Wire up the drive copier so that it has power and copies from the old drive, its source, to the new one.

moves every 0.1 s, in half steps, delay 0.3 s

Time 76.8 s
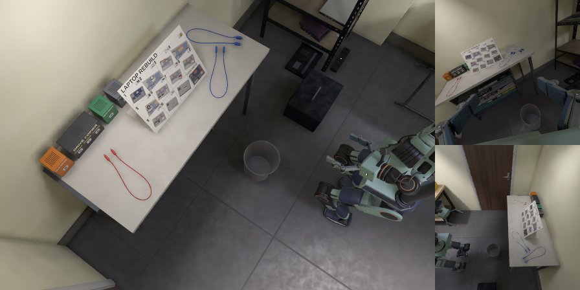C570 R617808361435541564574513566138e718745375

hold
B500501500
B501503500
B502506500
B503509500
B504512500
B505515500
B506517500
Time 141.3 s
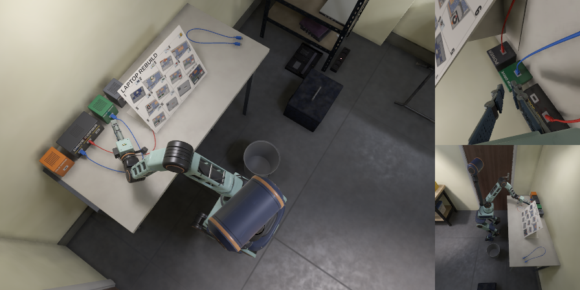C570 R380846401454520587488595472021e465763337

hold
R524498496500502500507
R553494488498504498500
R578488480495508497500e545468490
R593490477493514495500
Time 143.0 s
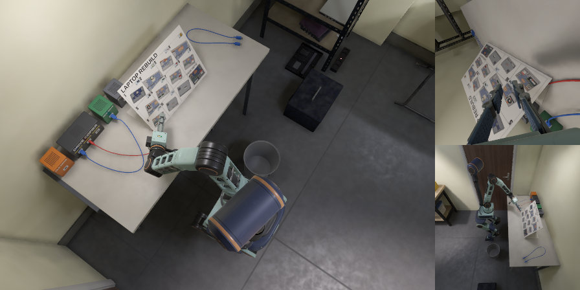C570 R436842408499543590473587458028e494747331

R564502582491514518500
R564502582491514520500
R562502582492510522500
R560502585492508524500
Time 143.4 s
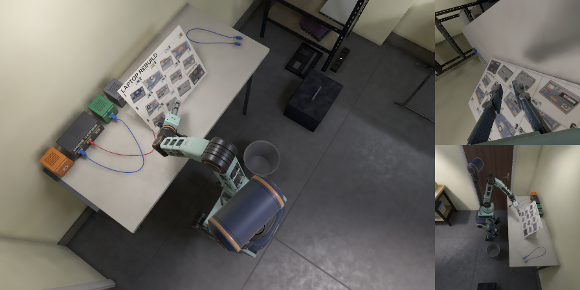C570 R451842425509551586458580457028e500746333

R560502585493506526500
R558502583493504526500
R556502583493500528500
R551502580493498528500
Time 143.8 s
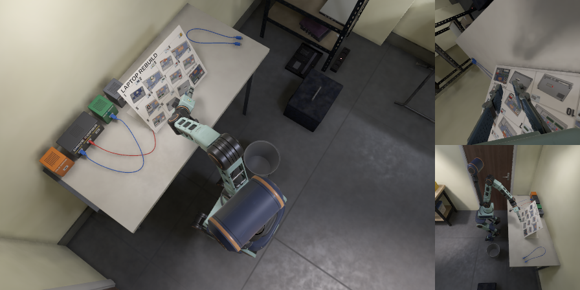C570 R465842444507558581442569456028e504745336

R540504562494498523500
R526502542495498517500
R521500535496498513500
R520500533498498513500e530506531
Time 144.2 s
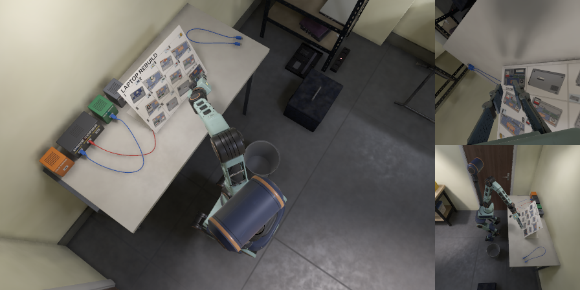C570 R478843462495563578429552454028e506746342

R521502535496496513500e549506536
R521500535496496513500e556508537
R516500534497496515500e557512536
R519500537497496515500e557514536
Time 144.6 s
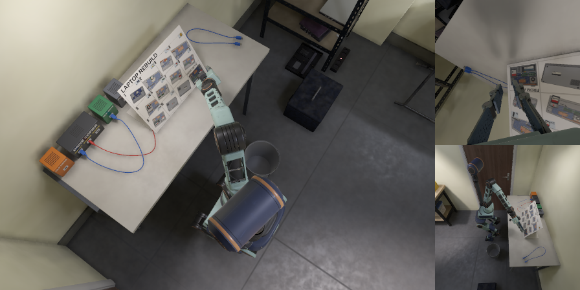C570 R483844471487564576424542451028e509748349

R519498537497496515500e549516534
R521500549495494519500
R527502568493490528500
R528506584491488530500
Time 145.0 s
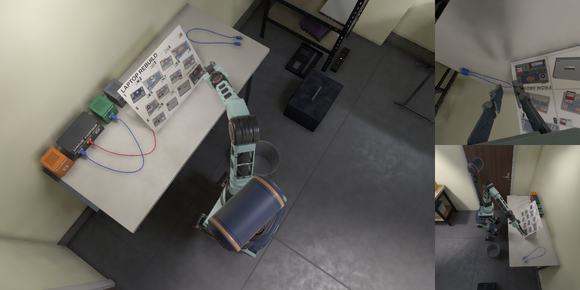C570 R488844478478564573422533447028e521750357

R521508594491488530500
R502512597493488526500
R479516597495490519500
R453520588498494513500
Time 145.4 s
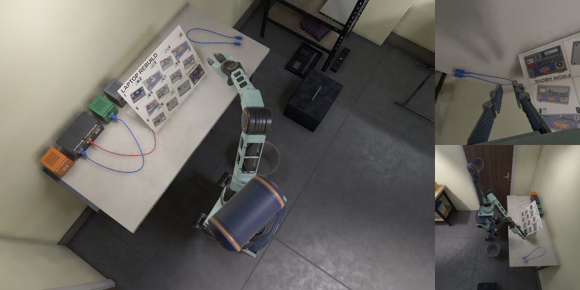C570 R493844492462563568421515441028e532758369

R433520577
R425518569
R427516556
R439514544
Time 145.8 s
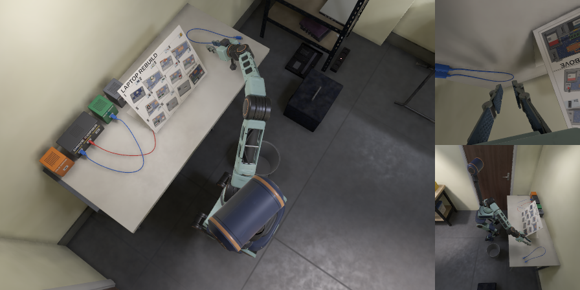C570 R490848513447559561424500434028e533775388

R453510531
R469506520
R487502508
hold
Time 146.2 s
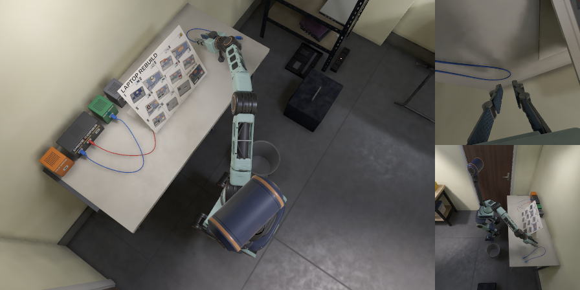C570 R476851525447559561424500434028e522787398

R498498498500500500500
R498500500
hold
hold
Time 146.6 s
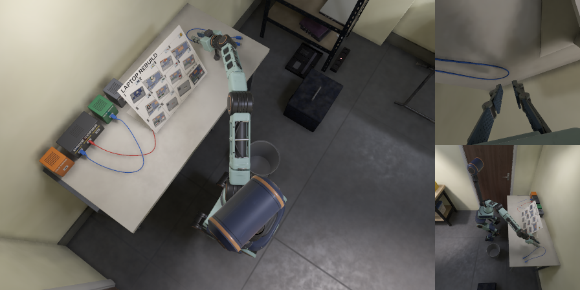C570 R472852528447558562424500435028e519790400

R495510505
R488526514
R483544519500498500500
R486552521
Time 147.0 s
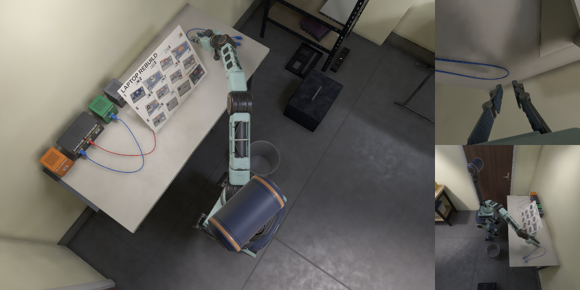C570 R472852528447559561424500435028e519790400

R488550514500498500500
R493536507
R498522500
R502512500
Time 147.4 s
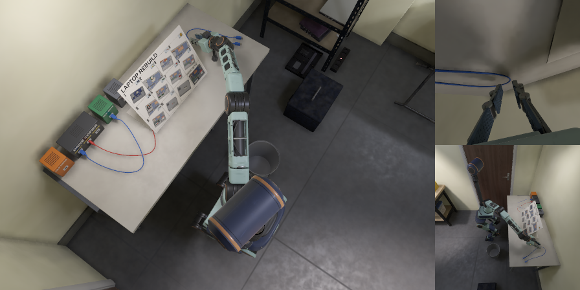C570 R469862532447559561425500434028e517799404

R502508500
R500508500
R500508500
hold
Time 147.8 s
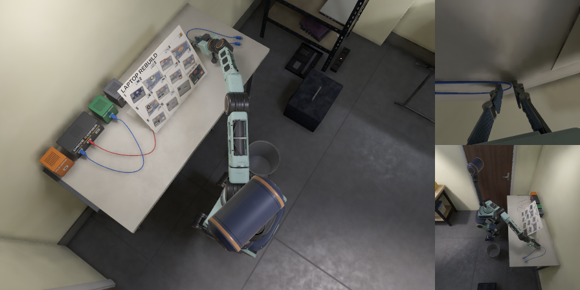C570 R468866532446559561425500434028e517803406

R500508500498500500472
hold
hold
hold
hold
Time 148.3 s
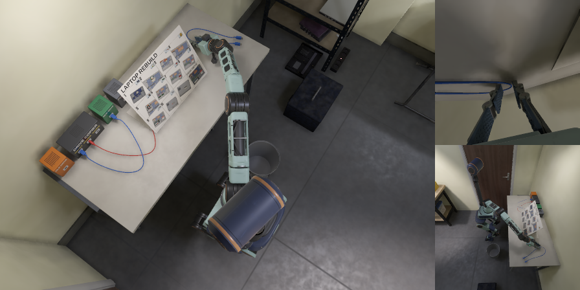C570 R468866532446558561425500434026e517803406

hold
hold
hold
R499490496
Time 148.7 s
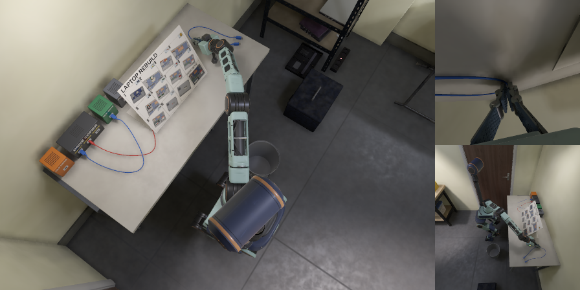C570 R468866533446558561425500434003e517803406

R501472494
R508450490500498498500
R517442481500496498500
R534448463498488498500
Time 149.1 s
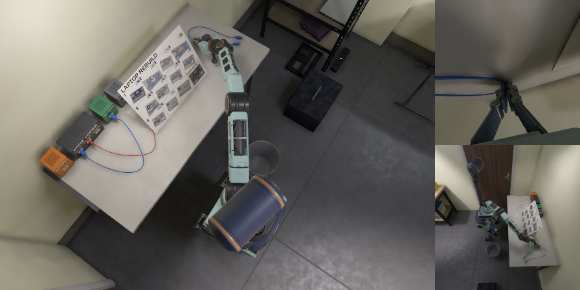C570 R468866532446559560425500434002e517803406

R551460448495482497500
R560476438495478495500
R561486434495476493500
R563494434495476493500
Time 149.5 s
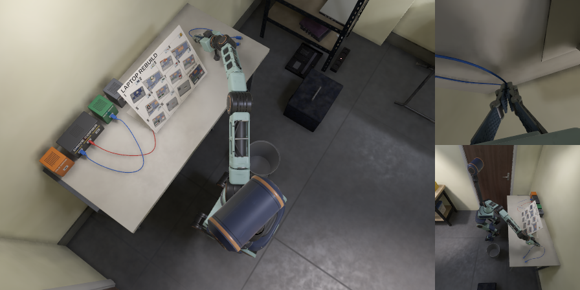C570 R472855527445560558428500431002e520793402

R563498432495476495500
R558500428493478495500e530472474
R551502424493480493500
R540502417492484491500
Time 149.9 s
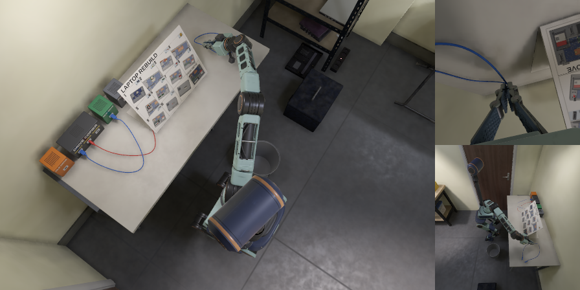C570 R487851512438565545442502419002e534783394

R533504413494488491500
R520504411494492491500
R510506409493498493500
R500508409492502491500
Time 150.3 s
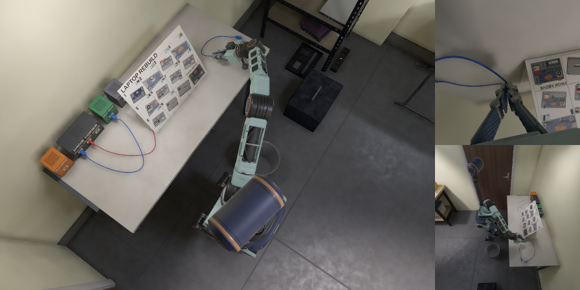C570 R497851497437569535452501412002e537776389

R492510410494504491500
R488512411494506491500
R488516411495508493500
R486524413495510493500
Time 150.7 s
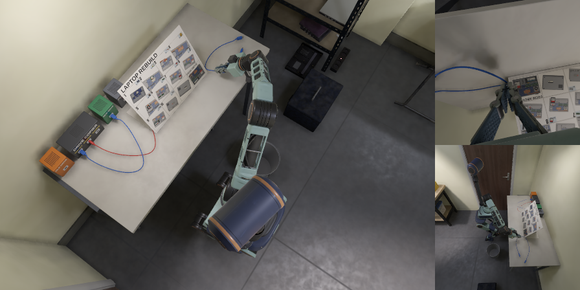C570 R499853477440574532453500412002e537763376

R483532420493514493500
R482532436495514493500
R485532452495514495500
R490526467495510497500
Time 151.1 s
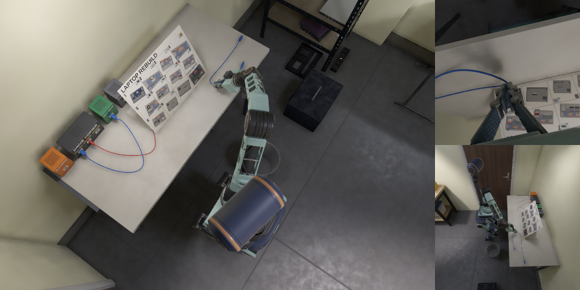C570 R496857457447578533447500415002e532753361

R494520477497508496500
R496514487
R496508491500504498500
R499504496
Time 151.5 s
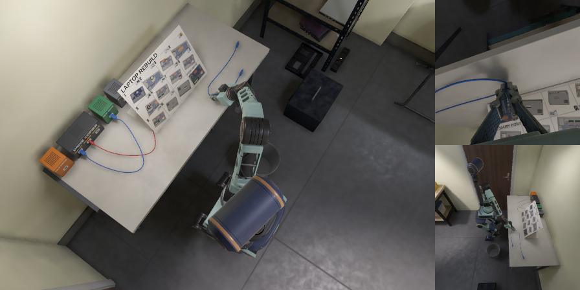C570 R493864446454581536438500421002e528750354

hold
hold
hold
hold
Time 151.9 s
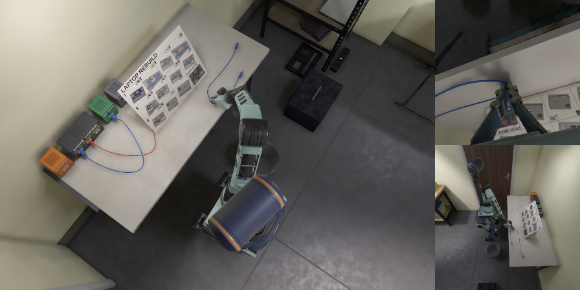C570 R492865444456582537436501423002e527749353

hold
hold
hold
hold
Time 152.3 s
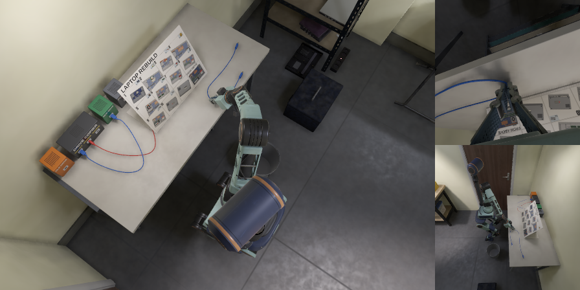C570 R492865444456582537436500423002e527749354

hold
hold
hold
hold
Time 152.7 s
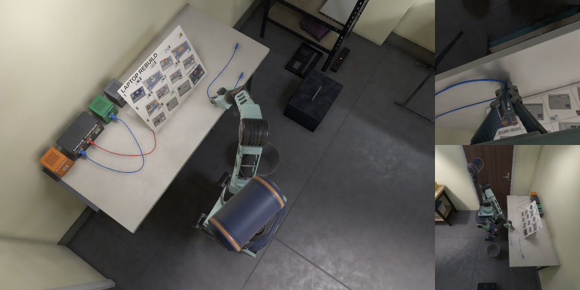C570 R492865444456582537436500423002e527749354

R500500500500500500526
hold
hold
hold
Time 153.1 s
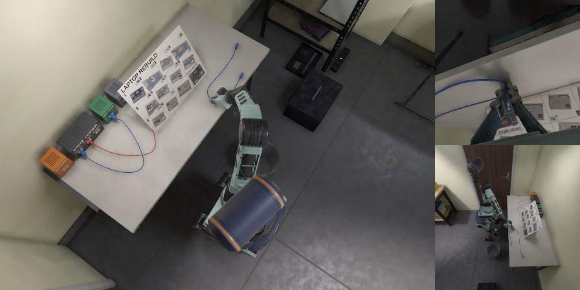C570 R492865444456582537436500423002e527749354

hold
hold
R500498500
R504482509
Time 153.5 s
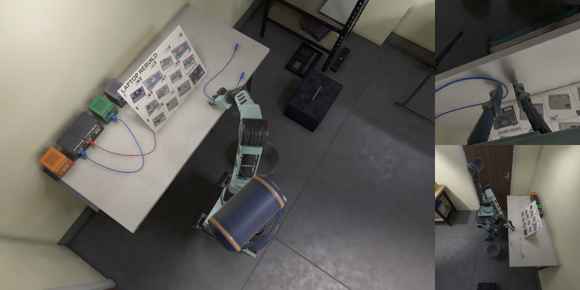C570 R492865444456582537436500423028e527749354

R511464524
R519460547506508497500
R525464569513518494500
R525474571519526492500
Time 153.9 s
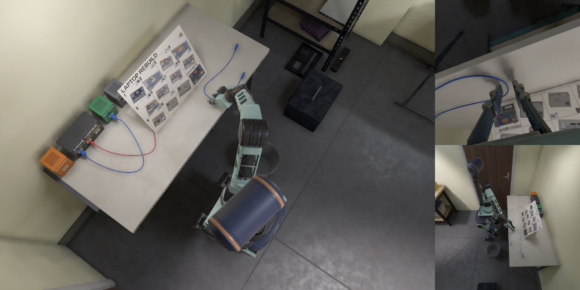C570 R493863446456582537436500423029e527749353

R523484561521528492500
R523486559521530492500
R524488563521532494500
R525490569520532496500
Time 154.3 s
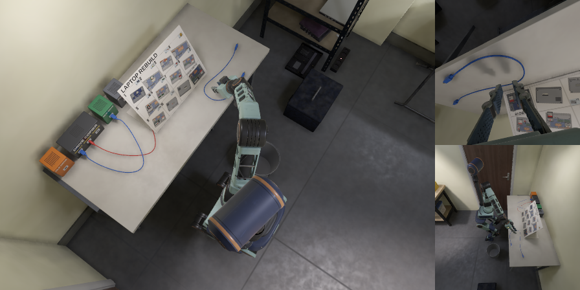C570 R499855461468578553425512435029e525749353

R527488572520532498500
R528488576520532500500
R531488580518534501500
R530486584515534503500
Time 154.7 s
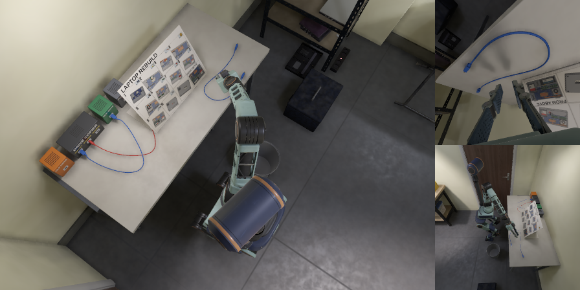C570 R504853474483571568414522455029e524750356

R528486584513534506500
R532486586512534508500
R530486584510532510500e479536553
R527486582506534513500e487538551
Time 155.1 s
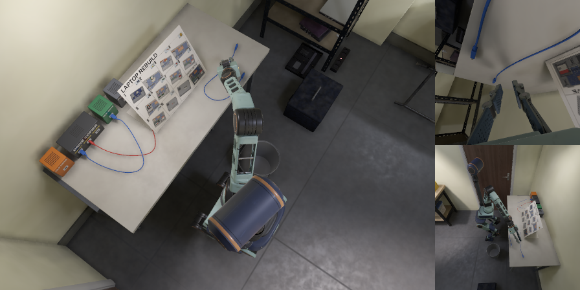C570 R510850491500562579405524481029e523754365

R527486578503534516500
R520490567497532517500
R521492557493530518500
R514498544491526518500
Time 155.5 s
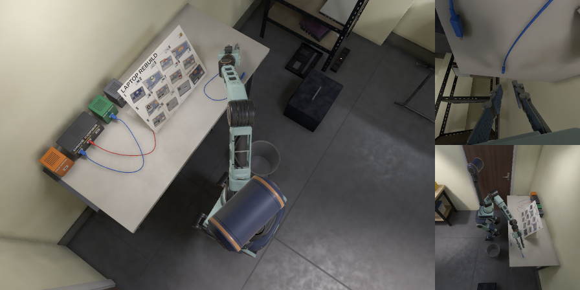C570 R517847509515558580401515507029e518762377

R510500533491522516500
R506506523490516512500
R505510515493510507500
R501508508497506505500
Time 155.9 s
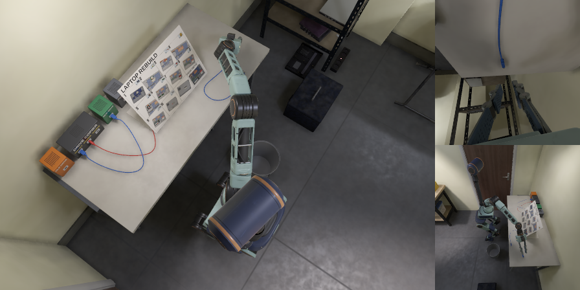C570 R521846520523566571404503528029e522772388

R500502502
hold
hold
R501514496509500496500
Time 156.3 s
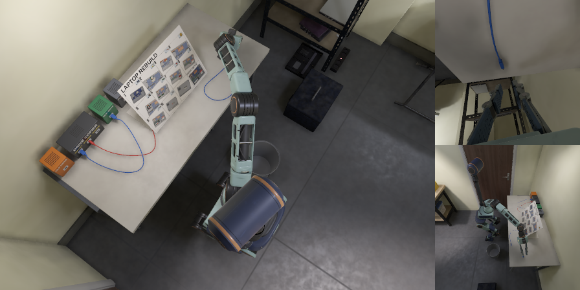C570 R522848523524571566406500535029e523779393

R501528492519502492500
R498536490524502489500
R498538490524502489500
R500542488521500492500
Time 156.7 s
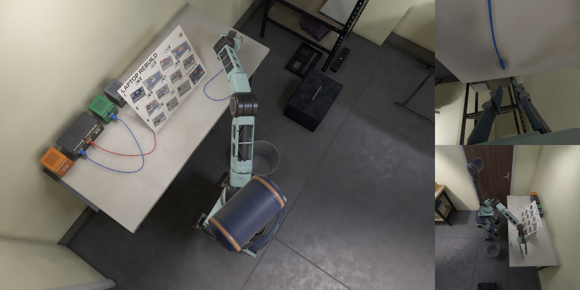C570 R522850522526567569406500535029e522778392

R501542492515500495500
R501540494510502498500e465518506
R500530498e481516508
R500518500
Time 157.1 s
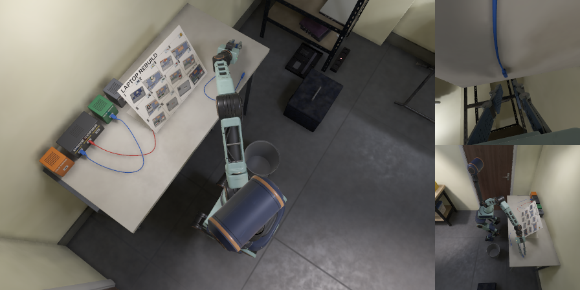C570 R522859520530552579406501535029e508776390

hold
hold
hold
hold
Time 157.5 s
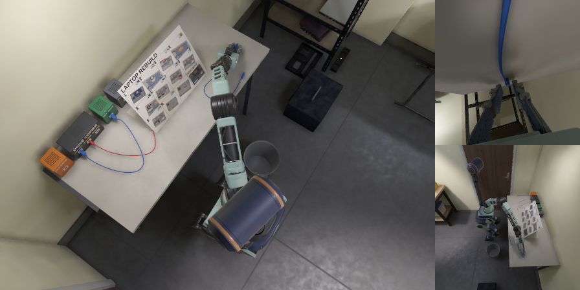C570 R522865520531550581407500536029e503779391

R498506500
R498512500
R498512502
R500506502
R500502500
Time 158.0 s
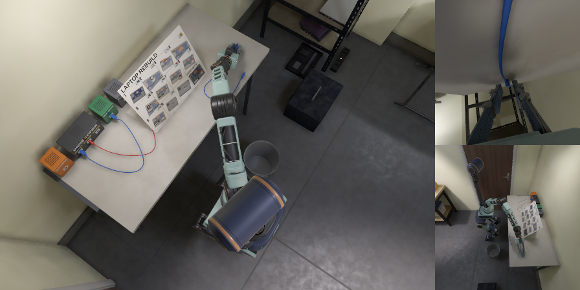C570 R522865520531550581407500536029e503780392

hold
hold
R500502500500500500472
hold
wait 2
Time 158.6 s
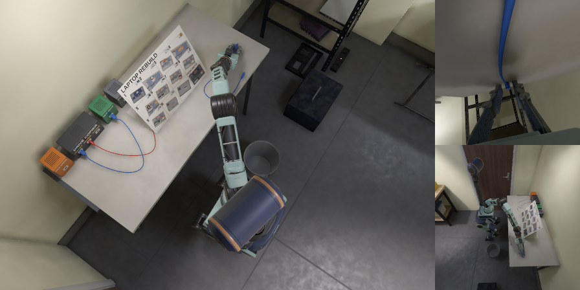C570 R521867520531550581407500536029e503781392

hold
hold
hold
hold
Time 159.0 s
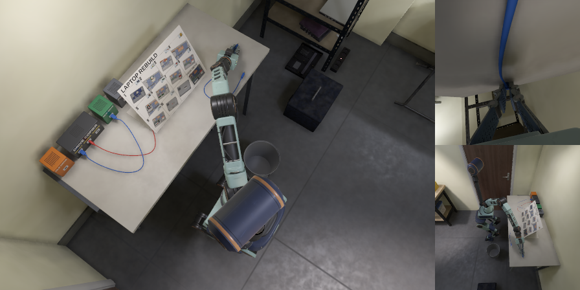C570 R521867520531550581407500536009e503781393

R497490496
R494468489
R486446480
R478434467
